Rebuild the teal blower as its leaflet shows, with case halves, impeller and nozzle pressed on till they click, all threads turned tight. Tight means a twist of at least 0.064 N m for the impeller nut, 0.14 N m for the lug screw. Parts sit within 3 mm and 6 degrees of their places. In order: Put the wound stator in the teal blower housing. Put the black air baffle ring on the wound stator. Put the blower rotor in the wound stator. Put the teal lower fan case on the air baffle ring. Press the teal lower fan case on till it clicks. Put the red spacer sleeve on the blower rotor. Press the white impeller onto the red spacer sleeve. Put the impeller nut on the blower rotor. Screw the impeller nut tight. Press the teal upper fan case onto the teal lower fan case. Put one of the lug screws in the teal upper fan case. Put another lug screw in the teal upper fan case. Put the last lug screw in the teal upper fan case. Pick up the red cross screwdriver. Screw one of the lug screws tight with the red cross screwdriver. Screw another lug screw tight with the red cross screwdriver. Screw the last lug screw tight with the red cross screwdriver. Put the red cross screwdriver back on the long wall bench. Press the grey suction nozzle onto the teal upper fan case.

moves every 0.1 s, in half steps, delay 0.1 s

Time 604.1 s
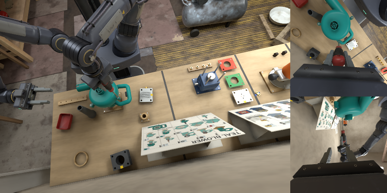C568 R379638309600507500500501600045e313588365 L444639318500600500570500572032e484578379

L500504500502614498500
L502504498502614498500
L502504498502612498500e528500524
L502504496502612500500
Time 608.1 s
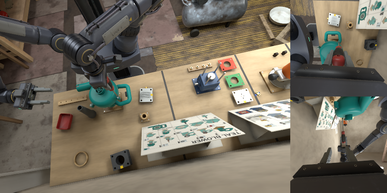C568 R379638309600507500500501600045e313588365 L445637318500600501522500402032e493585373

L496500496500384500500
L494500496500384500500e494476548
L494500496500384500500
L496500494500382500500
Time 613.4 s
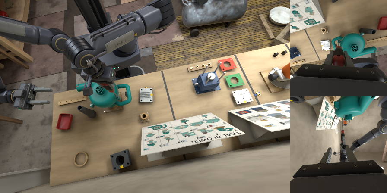C568 R379638309600507500500501600045e313588365 L444639317500600500404500527032e501598362

L498504494502564500500
L498504496500522500500
hold
hold
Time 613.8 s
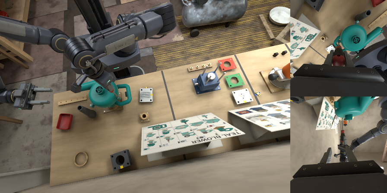C568 R379638309600507500500501600045e313588365 L444639317500600500422500562032e502602359

L498494494502498500506
L500486494502488500500
L500488496500448500500e510472538
L500496496500406500500e510462550
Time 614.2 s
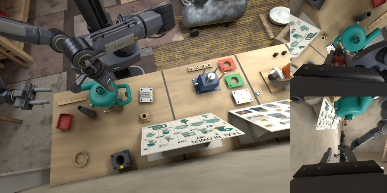C568 R379638309600507500500501600045e313588365 L444637317500600500417500555032e501601359

L500500496500388500500
L502500496500386500500
L500500498500382500500e502456560
L500500498500382500500
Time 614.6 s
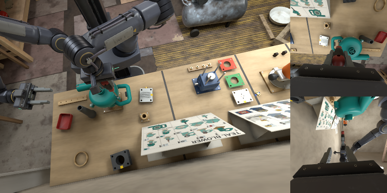C568 R379638309600507500500501600045e313588365 L445637317500600500403500475032e499595365

L500500498500384500500
L500500498500386500500
L498500498500384500500e494464556
L498500498500382500500
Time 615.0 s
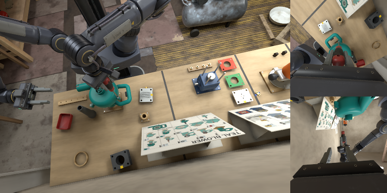C568 R379638309600507500500501600045e313588365 L445637318500600500457500410032e496588370

L496500498500382500500
L496500500500382500500
L496502498500386500500
L496500498500384500500e494474548
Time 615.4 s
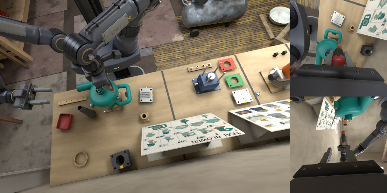C568 R379638309600507500500501600045e313588365 L445637319500600500543500410032e492584374

L494500496500382500500
L494500496500384500500
L496500494500382500500
L496502494500382500500
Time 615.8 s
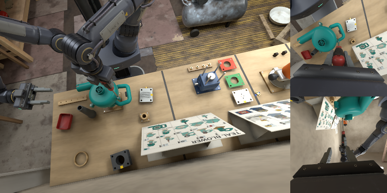C568 R379638309600507500500501600045e313588365 L444637319501600500597499476032e488581377

L496502494500386500500
L494500494500384500500
L496500492500384500500
L496500492500382500500e502484538
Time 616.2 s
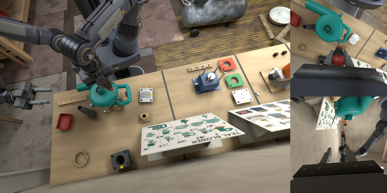C568 R379638309600507500500501600045e313588365 L444637318500600500581499558032e484579379

L498502492500382500500
L498502492500384500500
L498500492498382500500
L500500494498384500500
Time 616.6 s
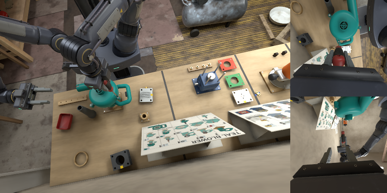C568 R379638309600507500500501600045e313588365 L443637317500600500507500600032e481577379

L502502494500382500500
L500502494500392500500
L500500494500418500500
L500502496500448500500
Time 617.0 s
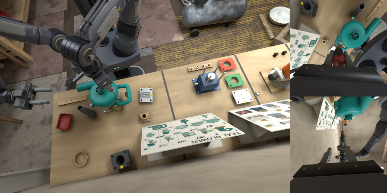C568 R379638309600507500500501600045e313588365 L444637317500600500431500572032e478576381

L498510496500476500500
L498518496
L498516496
L498506496502500500500
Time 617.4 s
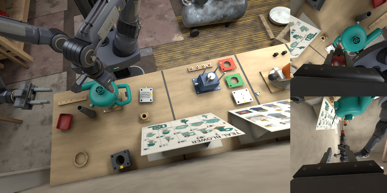C568 R379638309600507500500501600045e313588365 L444639317500600500420500560032e477575382

hold
hold
L498504496500536500500
L496504498500574500500
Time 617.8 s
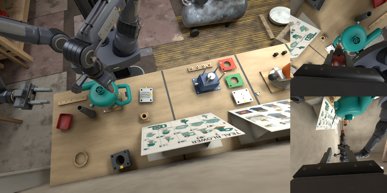C568 R379638309600507500500501600045e313588365 L444639317500600500422500562032e477575381

L496504498500588500500e528498526
L496504498500588500500
L496504498502586500500
L496504498502580498500
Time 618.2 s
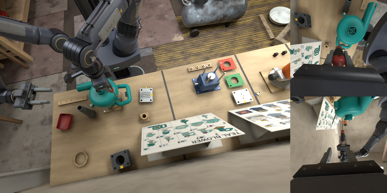C568 R379638309600507500500501600045e313588365 L444639317500600500474500597032e480577380

L498504498500550500500
L500504498500518500500
L498504496500508498506
hold
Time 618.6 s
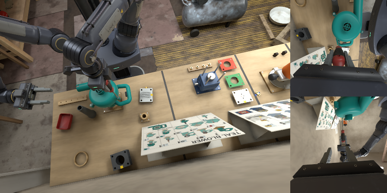C568 R379638309600507500500501600045e313588365 L444639318499600500500500600033e481577380

hold
hold
L500504496500506500500
hold
hold
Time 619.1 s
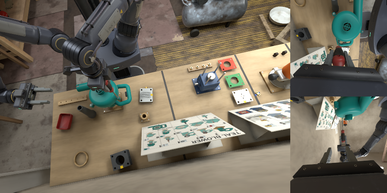C568 R379638309600507500500501600045e313588365 L444639317500600500501500600033e481577380

hold
L498504496500516498500
L498504496500524498500
L498504496
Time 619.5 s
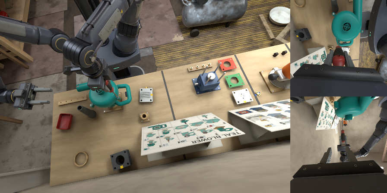C568 R379638309600507500500501600045e313588365 L444639318500600500504500600033e481577380

hold
L498504496500508500500
hold
hold
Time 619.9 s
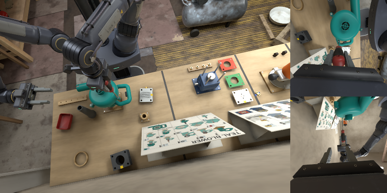C568 R379638309600507500500501600045e313588365 L444639318500600500509500600033e481577380

L496502496500486500490
L496500494500470498500
L498488494
L498474496500504500500
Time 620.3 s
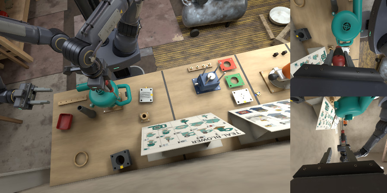C568 R379638309600507500500501600045e313588365 L443639317500600500499500600033e481577380

L496470498500528502500
L494472498500546500500
L490470494500562500500
L482470492500574500500
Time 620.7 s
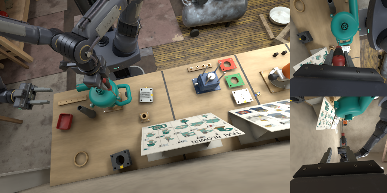C568 R379638309600507500500501600045e313588365 L443633318500600500516500599033e481577380

L468474492500584500500
L458478490500596500500e506502500
L452486486500602500500e506504492
L450494484500606500500
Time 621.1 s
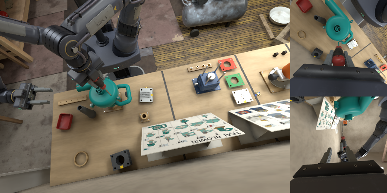C568 R379638309600507500500501600045e313588365 L437627317500600500571500570033e480579375

L446500484500608500500
L444502484502612500500
L446500482502612500500
L448500482500610500500
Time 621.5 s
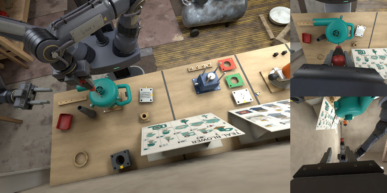C568 R379638309600507500500501600045e313588365 L426626314500600500600500497033e476583366

L450502482500606500500e496512484
L452502482500602500500
L458506482500588502500
L462508486500578502500
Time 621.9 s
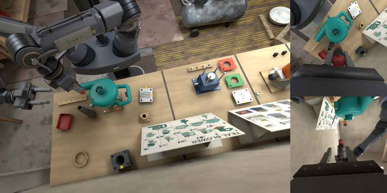C568 R379638309600507500500501600045e313588365 L416626311501600500568500426033e470588357

L470512488500566500500
L478516490500554500500
L486518490500542500500
L492516492500532500500
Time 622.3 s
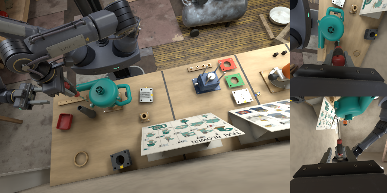C568 R379638309600507500500501600045e313587365 L410629309500600500523500403033e466592353

L496510494500518500500
L498504496
hold
hold
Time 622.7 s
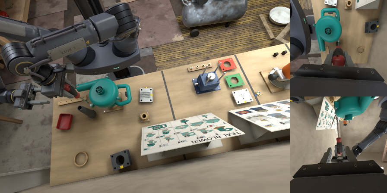C568 R379638309600507500500501600045e313587365 L409631309500600500508500400033e466593352

R516504496 L496500494500506500500
R536506496 L496500494500514500500
R558506496500498500500 L498502494502516500500e524492512
R572506496 L498502496502514500500
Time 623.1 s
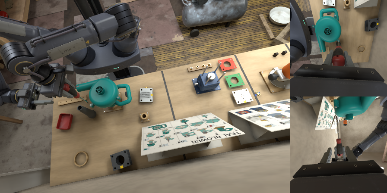C568 R385638309600507500500501600045e314587364 L409631309500600500501500400033e466593352

R576508496 L498500496500510500500
R572508498
R558506498
R546504496
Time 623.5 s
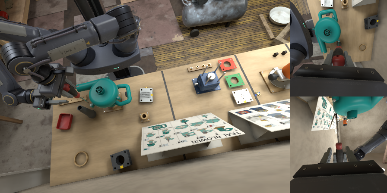C568 R402639309600507501499501600045e316588360 L409631309501600500495500400033e467594351

R536504496
R528504496 L496502494
R514504496
hold
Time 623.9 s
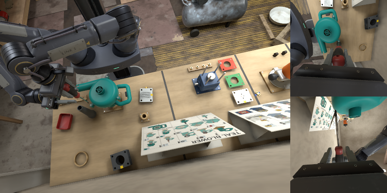C568 R409640309600507501499501600045e317589356 L409631309501600500495500400033e467594351

hold
R498502494500500498460
R498502494500500498460
R498502496500500500460
hold
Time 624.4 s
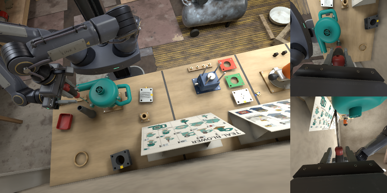C568 R410640309600506501499501600045e317590356 L409631309500600500496500400033e467594351

R498502496500500500460
R498502496500500500471
hold
hold
hold
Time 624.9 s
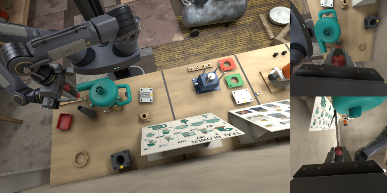C568 R410640309600507500499501600026e317589356 L409631309500600500496500400033e467594351

hold
L498502496500500500513
hold
hold
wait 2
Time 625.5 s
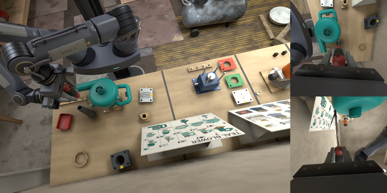C568 R410640309600507501499501600026e317589356 L409631309500600500496500400046e467594351

L496500494
hold
hold
hold
L498480496
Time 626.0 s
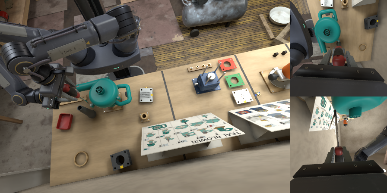C568 R410640309600507501499501600026e317589356 L409631309500600500496500400046e467594351

L498458496
L496442496
L498438496e488466536
L510440502502498500500e496458548
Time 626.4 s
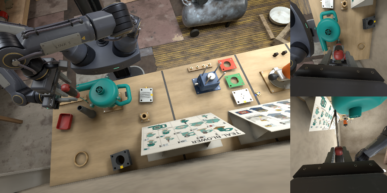C568 R410640309600507501499501600026e317589356 L409621309500600500496500400046e463592352

R496504492 L528450512502496500500e522456554
R488514480500498510500 L556474528500494500500
R478530468500498522500 L580502542500492500500
R468546454500496534500 L592514550500490500500
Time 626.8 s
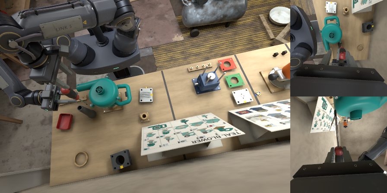C568 R408642306599512502498501600026e317590355 L418613314500600500499500400046e465586359

R458558446500496542500 L590516550500490500500
R452568438498496548500 L588516548502490500500
R448578436498496552500 L590518550502490500500
R452582440498494552500 L592518550502492500500
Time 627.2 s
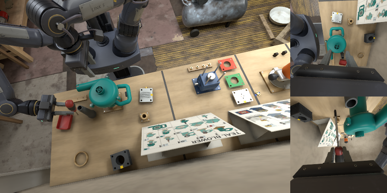C568 R399655295590544504495501600026e320590351 L439616326500600500507500400046e484580376

R454584446496494550500 L592516550502492498500
R456590448496496552500 L592516550500490498500
R458592452496496552500 L590516550500490500500
R460594456494496552500 L592516550502490500500
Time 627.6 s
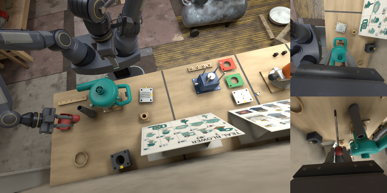C568 R389673285566575506490500600026e327593342 L460620338500600500514500401046e491575399

R462594462494496550500 L590516548502490500500
R466598466494494550500 L582514544500492498500
R472598472492494550500 L572512538500492498500
R478592480492496548500 L556510528
